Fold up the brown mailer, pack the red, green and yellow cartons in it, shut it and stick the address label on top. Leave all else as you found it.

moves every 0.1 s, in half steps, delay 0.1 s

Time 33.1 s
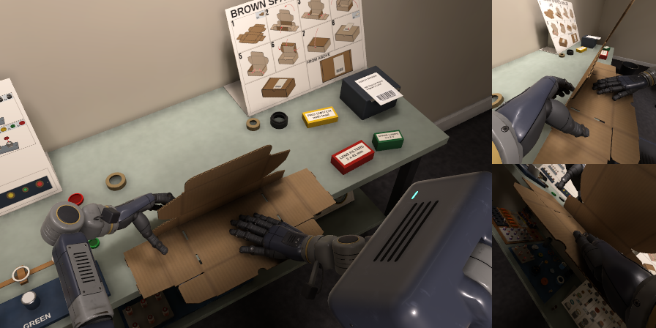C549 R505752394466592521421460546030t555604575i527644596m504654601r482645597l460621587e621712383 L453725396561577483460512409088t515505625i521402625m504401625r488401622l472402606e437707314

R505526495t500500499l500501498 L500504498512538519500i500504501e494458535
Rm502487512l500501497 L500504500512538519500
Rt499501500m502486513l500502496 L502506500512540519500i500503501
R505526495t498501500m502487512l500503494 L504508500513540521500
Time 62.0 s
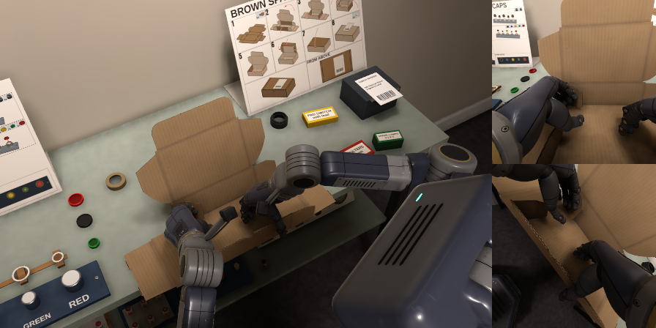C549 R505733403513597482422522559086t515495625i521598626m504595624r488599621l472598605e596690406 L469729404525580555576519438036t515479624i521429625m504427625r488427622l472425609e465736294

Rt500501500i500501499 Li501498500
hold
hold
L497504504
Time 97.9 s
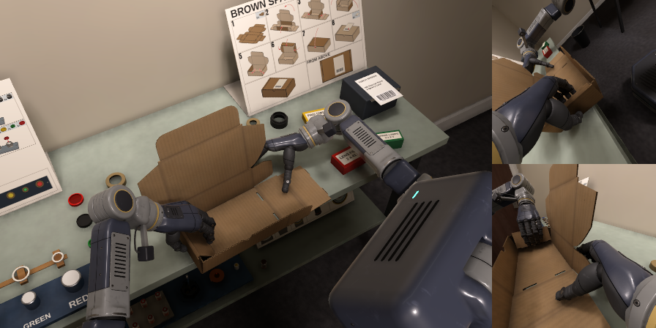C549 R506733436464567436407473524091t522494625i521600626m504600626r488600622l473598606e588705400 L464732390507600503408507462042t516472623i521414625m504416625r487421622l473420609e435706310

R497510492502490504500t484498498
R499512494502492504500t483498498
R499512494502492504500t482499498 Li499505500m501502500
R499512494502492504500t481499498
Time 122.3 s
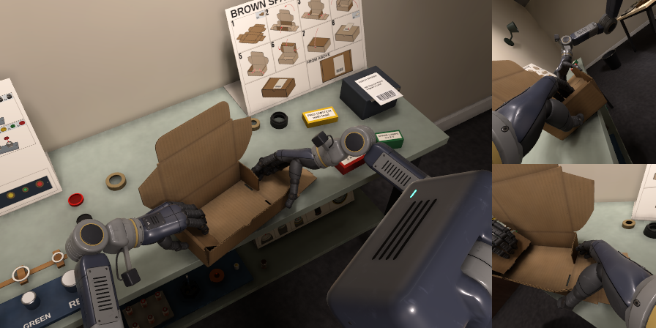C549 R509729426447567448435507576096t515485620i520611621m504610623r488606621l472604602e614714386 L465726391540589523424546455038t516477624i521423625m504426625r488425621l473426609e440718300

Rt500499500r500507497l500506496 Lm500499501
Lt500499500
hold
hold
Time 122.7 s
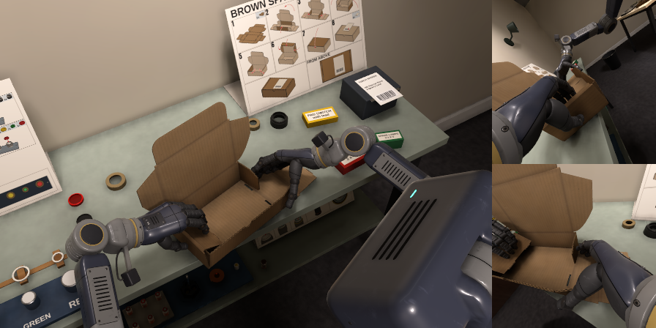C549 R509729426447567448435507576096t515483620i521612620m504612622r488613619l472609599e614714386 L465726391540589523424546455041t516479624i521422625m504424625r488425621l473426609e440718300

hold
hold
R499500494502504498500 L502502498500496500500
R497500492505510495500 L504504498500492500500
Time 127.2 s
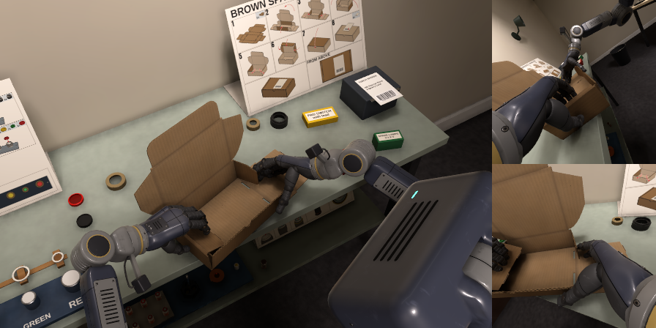C549 R507731425438568461451505587096t516487622i521619618m504627620r490607621l472604602e616717382 L466728391537588528429547447041t516479624i521422625m504424626r488425621l473426609e443722296

hold
hold
Rt500498499i500503498m500503499r499500500
Rt499491497i502507495m500508496r500499500
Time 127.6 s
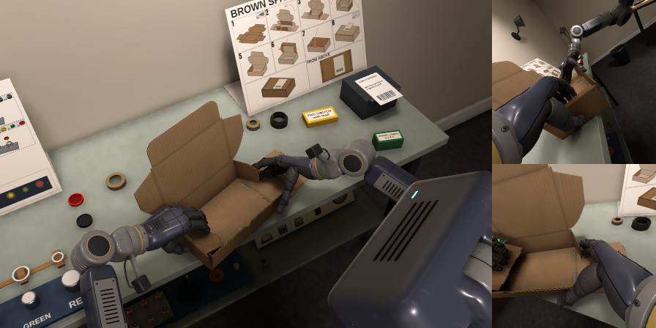C549 R507731425438568461451505587096t516486622i522622615m504630618r490607621l472604602e616717382 L466728391537588528429547447041t516479624i521422625m504424626r488425621l473426609e443722296

Rt498489495i503505495r500499500
Rt498490495i504505495m501507496r499500500
Ri501507494m501506497
Rt499499499i500508494
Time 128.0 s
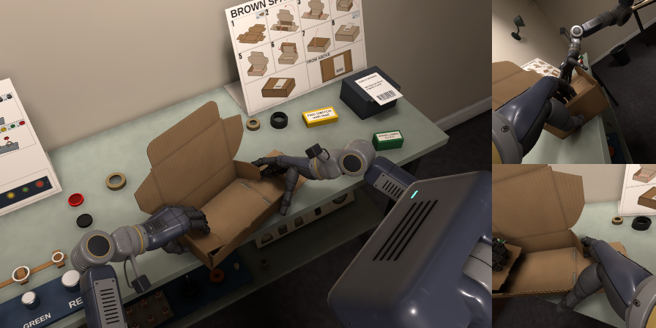C549 R507731425438568461451505587096t514476618i525628610m504638614r491607621l472604602e616717382 L466728391537588528429547447041t516479624i521422625m504424626r488425621l473426609e443722296

Rt498503501i499505496m500502499
Rt495509504
Rt495509504
Rt497506502
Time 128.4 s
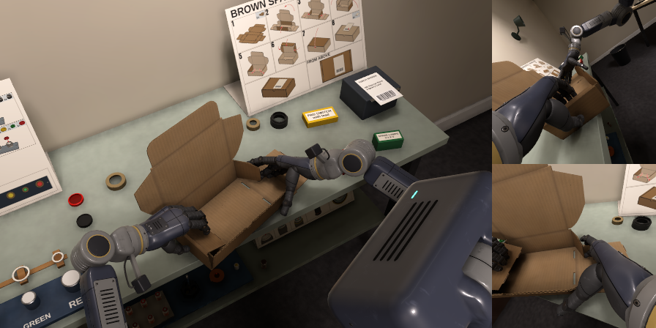C549 R507731425438568461451506587096t512477618i525636605m504643612r491608621l472604602e616717382 L466728391537588528429547447041t516479624i521422625m504424626r488425621l473426609e443722296

Rt501501500
Rt503499499r499500500
Rt503498500r499501500
hold
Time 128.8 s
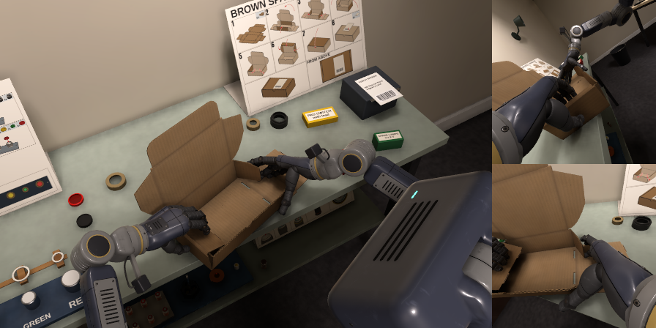C549 R507731425438568461451506587096t511481619i525636604m504643612r491608621l472604602e616717382 L466728391537588528429547447041t516479624i521422625m504424626r488425621l473426609e443722296

R498498498
R494492499
R484492504
R479496507
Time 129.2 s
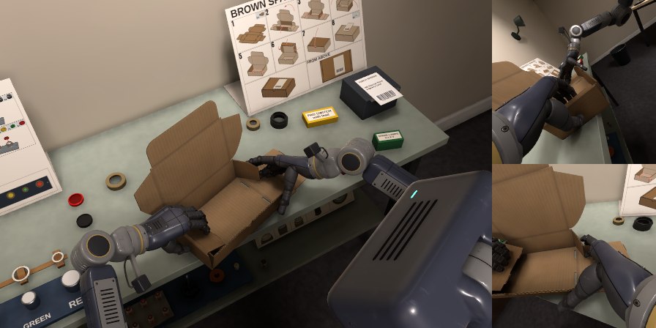C549 R505731426439568460450506587096t512480619i525636604m504643612r490609621l472604602e615716384 L466728391537588528429547447041t516479624i521422625m504424626r488425621l473426609e443722296

R482500504e490490515
R492504501
R498506498
R500506498
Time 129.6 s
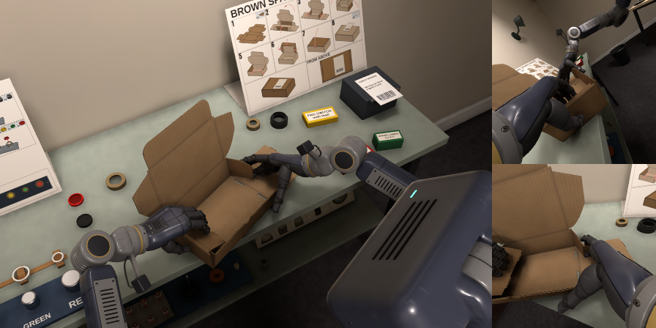C549 R502731427439568460450506587096t512479619i525636604m504643612r490609621l472604602e613715386 L466728391537588528429547447041t516479624i521422625m504424626r488425621l473426609e443722296

hold
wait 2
Rt499494497i501502499r500501500
Rt499491495r500501500
Ri501502499r499500500
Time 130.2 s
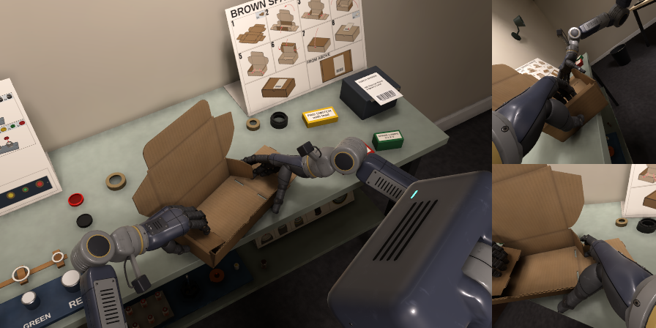C549 R502731427438568460451506587096t512478619i525636604m504643612r491609621l472604602e613715385 L466728391537588528429547447041t516479624i521422625m504424626r488425621l473426609e443722296

Rt502496498r499499500
Rt503500500
Rt503501501
Rt504501501
hold
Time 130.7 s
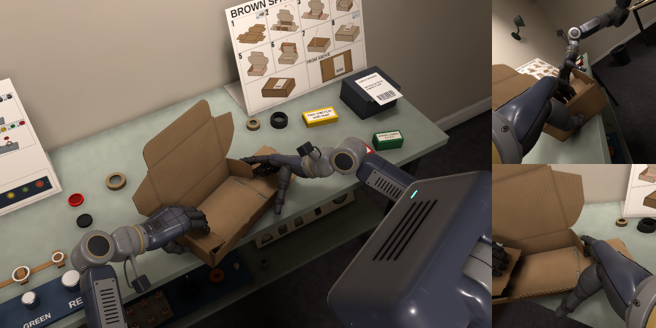C549 R502731427438568460450506587096t515472616i526638603m504643612r491610620l472604602e613715385 L466728391537588528429547447041t516479624i521422625m504424626r488425621l473426609e443722296

hold
R500494498
R500486500498496498500
R501484506496484497500t503498499
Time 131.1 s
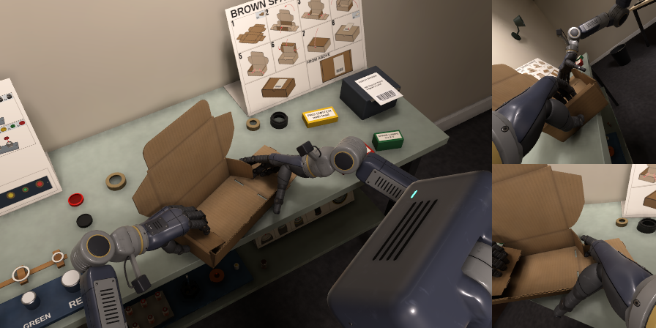C549 R502730427439568459449507586096t517472616i526638603m504643612r490610620l472604602e613714386 L466728391537588528429547447041t516479624i521422625m504424626r488425621l473426609e443722296

R502488514494472497500t502498499
R500490514494470497500
R501494508496480499500
hold
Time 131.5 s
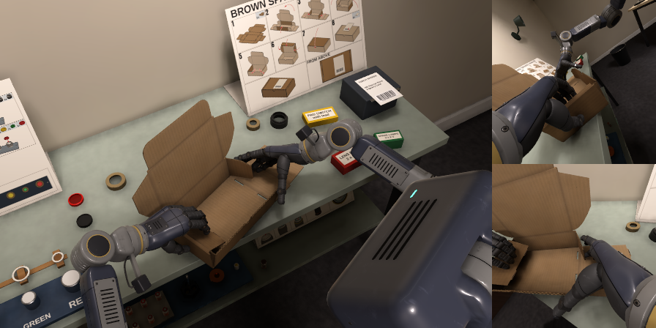C549 R503728429449567446435511575096t519471616i526638603m504643612r490609620l472604602e609710392 L466728391537588528429547447041t516479624i521422625m504424626r488425621l473426609e443722296

R502498498500500500500
hold
R500500498
R500498500500498500500
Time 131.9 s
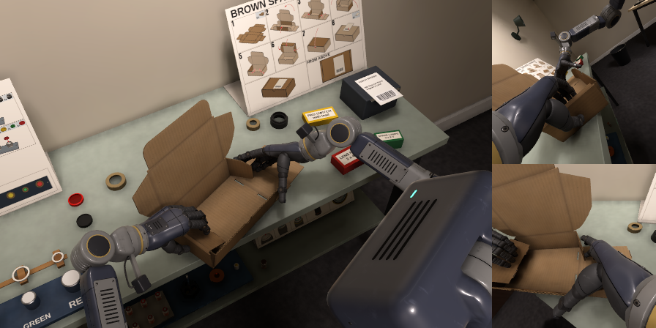C549 R503728429450567445434512574096t519471616i526638603m504643612r490609620l472604602e608709393 L466728391537588528429547447041t516479624i521422625m504424626r488425621l473426609e443722296

R500498502498494498500
R500500502498490498500 L500500500500498500500
R500506500
R502512500
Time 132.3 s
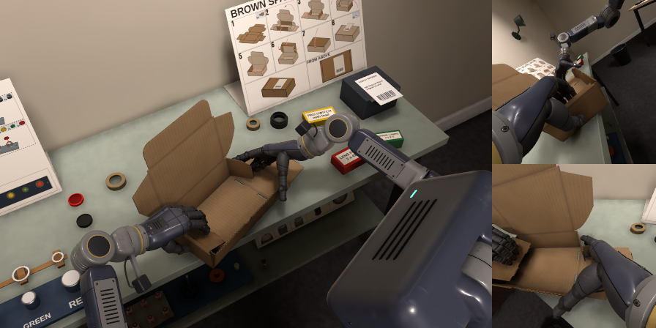C549 R503729429453567442431513571096t519471616i526638603m504643612r490609620l472604602e606708394 L466728391537588528429547447041t516479624i521422625m504424626r488425621l473426609e443722296

R502514498
R500512498
Rt501499499
Rt504500500
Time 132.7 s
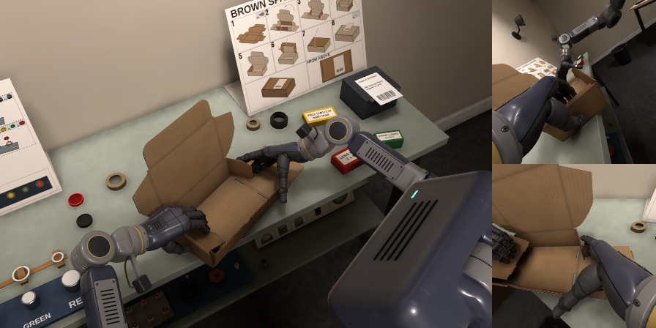C549 R503731430453567443431512571096t520471616i526638603m504643612r492609620l473604602e606709393 L466728391537588528429547447041t516479624i521422625m504424626r488425621l473426609e443722296

Rt507501500
Rt505502501
Rt495500500i498492507
Rt492510505
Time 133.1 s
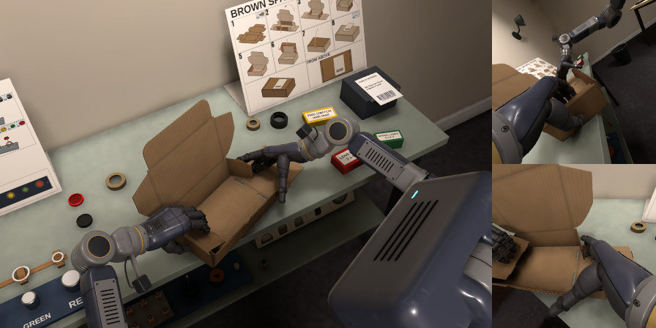C549 R503731430453567443431512571096t525472616i526638603m504643612r492609620l473604602e606709393 L466728391537588528429547447041t516479624i521422625m504424626r488425621l473426609e443722296

Rt488522509
Rt489530510i500495504r498501500
Rt492531507i500494505
Rt494524503i501494505
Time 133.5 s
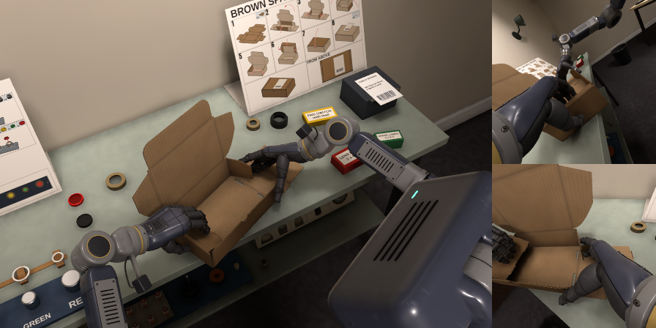C549 R503731430453567443431512571096t512494625i524631609m504643612r492609620l473604602e606709393 L466728391537588528429547447041t516479624i521422625m504424626r488425621l473426609e443722296

Rt497510501i501494505r498500500
Rt501496499i502496503r498497501
hold
hold
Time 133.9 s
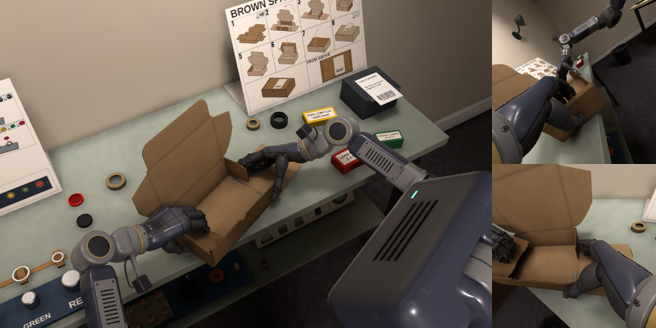C549 R503731430453567443431512571096t509500625i525627613m504643612r492610620l473604602e606709393 L466728391537588528430547447041t516479624i521422625m504424626r488425621l473426609e443722296

Rt497486496i499506495
Rt496488497
Rt497492498i498506495
Rt499496499i500506496
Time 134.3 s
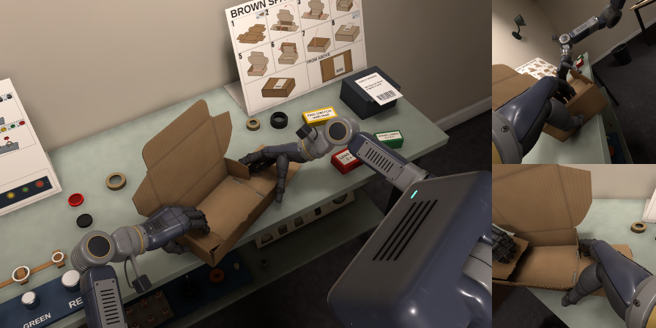C549 R503731430453567443431512571096t507488622i523630611m504643612r492610620l473604602e606709393 L466728391537588528430547447041t516479624i521422625m504424626r488425621l473426609e443722296

Rt500496498i501505495
Rt499495498i504505495
hold
hold
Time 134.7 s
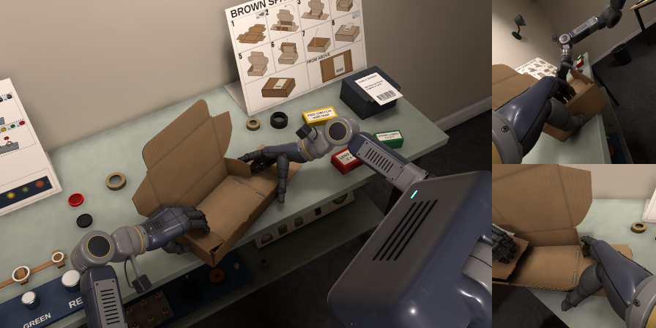C549 R503731430453567443431512571096t505483620i526637604m504643612r492610620l473604602e606709393 L466728391537588528430547447041t516479624i521422625m504424626r488425621l473426609e443722296

hold
Rt500504502i498493507
Rt502516505
Rt503526506
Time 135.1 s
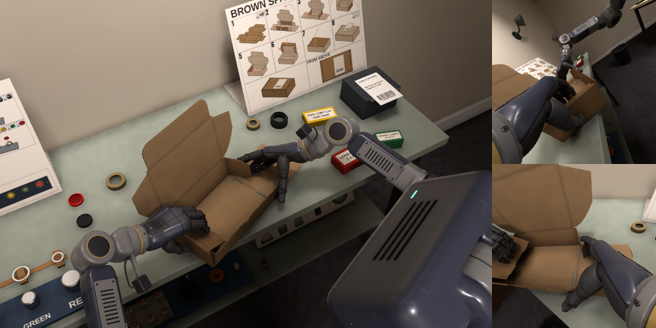C549 R503731430453567443431512571096t505487621i525634608m504643612r492610620l473604602e606709393 L466728391537588528430547447041t516479624i521422625m504424626r488425621l473426609e443722296

Rt504531505i499496503
Rt499521502i501500500
Rt496501500i501504497
Rt496486497i502505495
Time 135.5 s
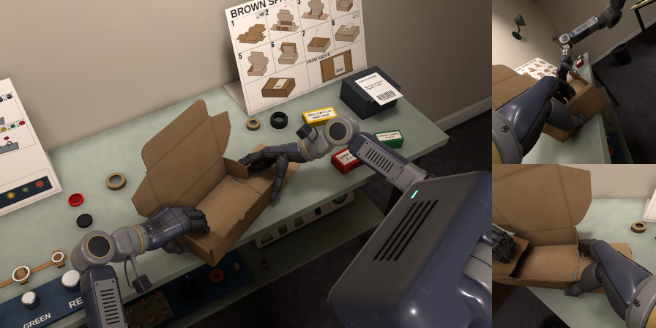C549 R503731430453567443431512571096t506507626i524631610m504643612r492610620l473605602e606709393 L466728391537588528430547447041t516479624i521422625m504424626r488425621l473426609e443722296

hold
Rt496486496i501495504
Rt495491497i500493506
Rt496495498i500495505
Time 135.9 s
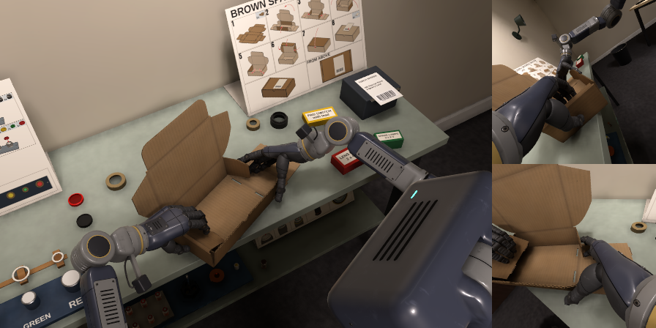C549 R503731430453567443431512571096t502492622i525633608m504643612r492610620l473604602e606709393 L466728391537588528430547447041t516479624i521422625m504424626r488425621l473426609e443722296

Ri499493505r498499501
Rt499501500
Rt499502500
Ri500500501r498499500
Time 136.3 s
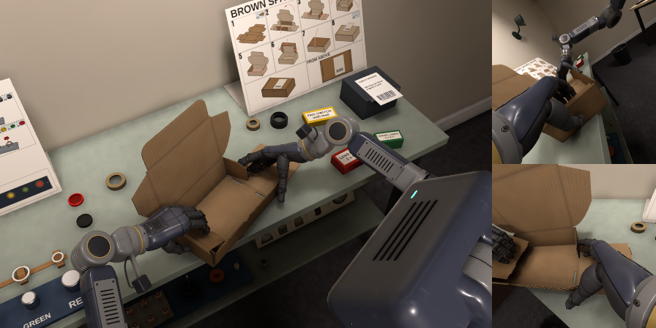C549 R503731430453567443431512571096t498489621i523626613m504643612r492610620l473604602e606709393 L466728391537588528430547447041t516479624i521422625m504424626r488425621l473426609e443722296

Rt498500500i501504498
R503506494498500498500i502507495
R507504491498502498500i502507494 L500500500500502500500
R510504487498508498500t501501500i503507494 L500500500500506500500
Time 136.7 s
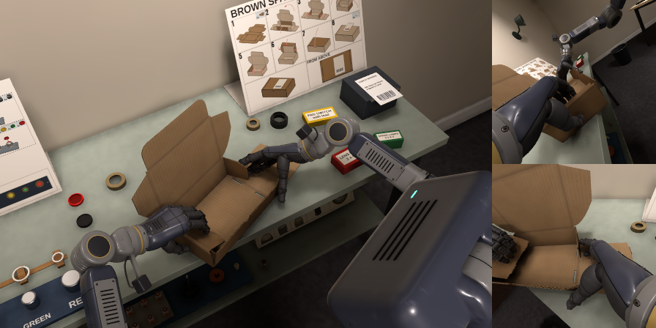C549 R503731429452567443431512572096t497489620i524631610m504643612r492611619l473605602e607710393 L466728391537588528429547447041t516479624i521422625m504424626r488425621l473426609e443722296

R516504480498512498500t500501500 L500500500500508500500
R521504473498516498500i501498501 L500500500500512500500
R524506469498518498500i499495504e536516469 L500500500500514500500
R515504478496512499500i497492507
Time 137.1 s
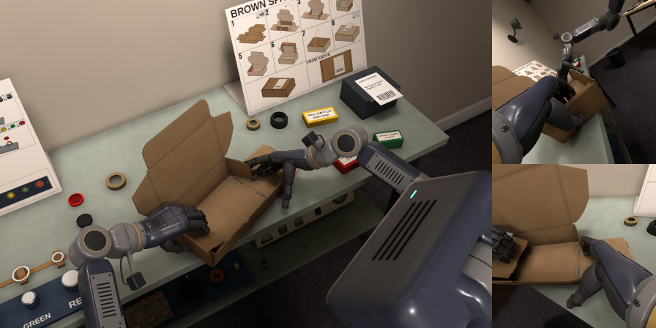C549 R506731425447567449439511578096t497490620i526635606m504643612r492611619l473605602e612713389 L465728391539588525426547452041t516479624i521422625m504424626r488425621l473426609e442720299

R507504489496504499500i497492507 Lt499499500
Ri497492506
Ri498491506r498497501
R500498498500500500500i500498501
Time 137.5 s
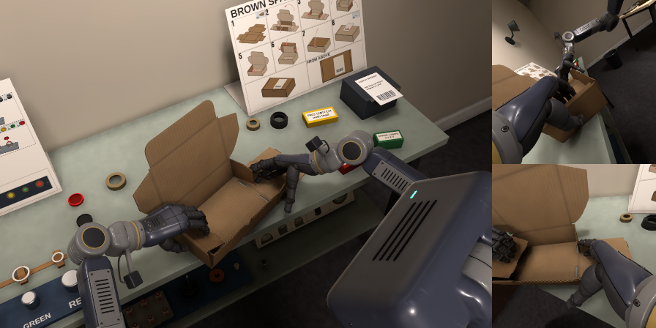C549 R508731424445567451442512581096t497490620i522625614m504643612r492611619l473605602e615714386 L465728391540588524425547454041t516479625i521422625m504424626r488425621l473426609e442719300

Ri503502498
R502500498i505507495
Rt500499500i507510493
Ri506511491
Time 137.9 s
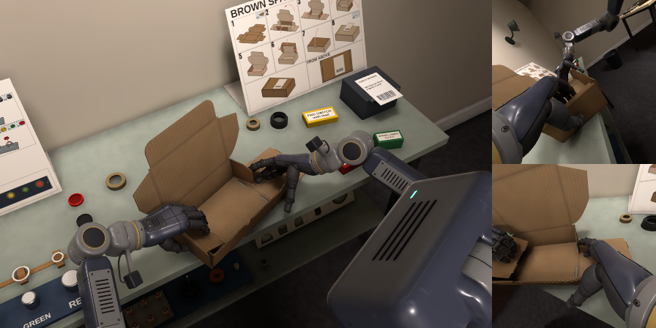C549 R508731424445567451442511581096t497490620i526632609m504643612r491609620l472604602e615714386 L465728391540588524425547454041t516479625i521422625m504424626r488425621l473426609e441719300

Ri503508493
R503504494496502499500i498503497 L500500500500502500500
R506506485496506499500i494498502 L500500500502506500500
R515506474496512499500i491489509r498498501 L500500500502510500500
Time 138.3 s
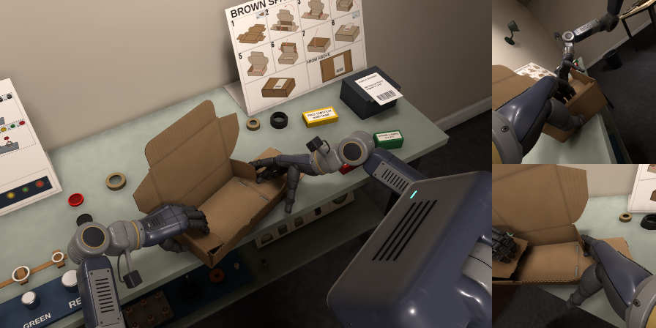C549 R508731423444567451443512581096t497489620i527639603m504643612r492610620l473605602e615714385 L465728391540588524424547455041t516479625i521422625m504424626r488425621l473426609e441719300

R520506465498518498500i491487510 L500500502500512500500
R519506459498522498500i495487510 L500500502500514500500
R517506460496522499500i501489508r497497502e519520461 L500500500500514500500
R514506464496518499500i508493505 L498500500500512500500
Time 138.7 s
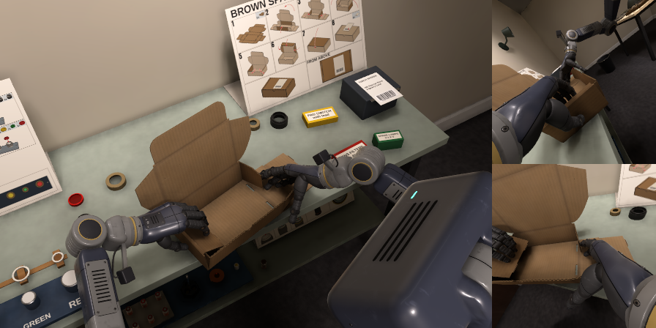C549 R512731416437567461457512590096t497489620i518624614m504643612r493611620l473605602e621720375 L465728391543588520420547463041t516479625i521422625m504424626r488425621l473426609e440716305

R510504468496514499500i511502499 L500500502500510500500
R505504475496510499500i511505497r497496501 L500500500500508500500
R502504484496506499500i509505496 L500500500
Ri503505496
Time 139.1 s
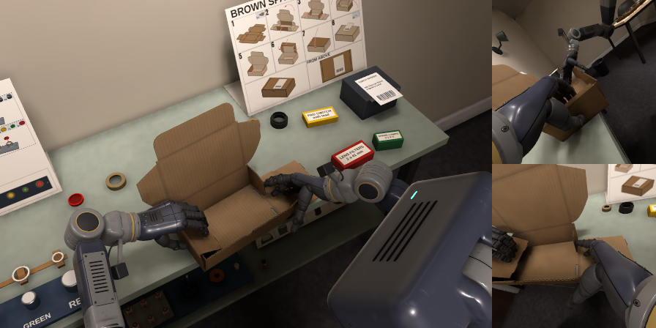C549 R513731412434567467465512593096t497489620i529625615m504643612r492611620l473605602e622722371 L465728392544588517418547468041t516479625i521422625m504424626r488425621l473426609e439714307

Ri496506496
Ri490507495
Ri490506495
Ri489505495
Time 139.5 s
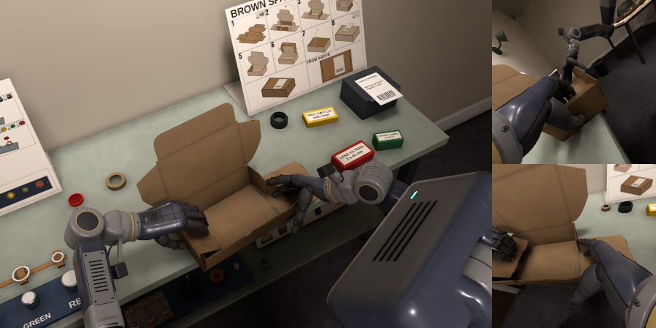C549 R513731412434567467465512593096t497489620i522631610m504643612r492610620l473605602e622723370 L465728392544588517418547468041t516479625i521422625m504424626r488425621l473426609e439714307

Ri493505495
Ri500505495
Ri507502499
R501504496t518499503i508490509m500480510r495497502
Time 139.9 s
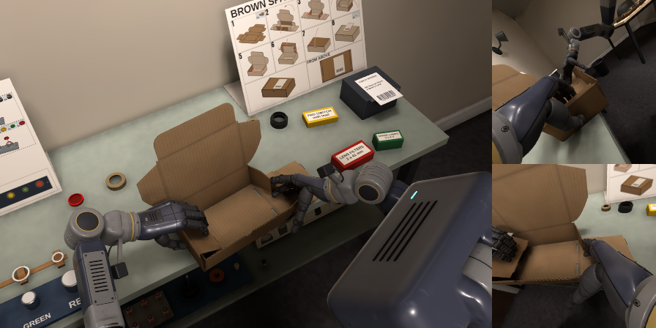C549 R513731412434567467465512593096t497489620i519634607m504643612r492610620l473605602e622723370 L465728392544588517418547468041t516479625i521422625m504424626r488425621l473426609e439714307

R507498505498490500500i502473517m500463514r495495502l499498501
R514490516498480500500i499475515m500471511r496496502l499499501
R519492526500474500500i498480510m500483503
R518496530502468502500i499484506m500495500r497499501l500501500
